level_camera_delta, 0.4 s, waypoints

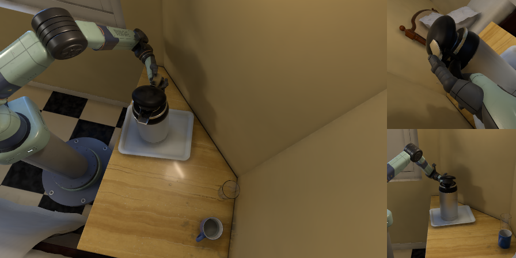R -9 743 526, 94 6 -33, -33 23 -91, 0, tips 100 72 63, 23 67 100, 5 50 92, -13 124 115, -23 36 55. Camera 983, 10 92 39, 99 -11 0

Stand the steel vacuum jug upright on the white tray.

R500504498506499498518t520460487i498509505m499511510r500495502l499502501
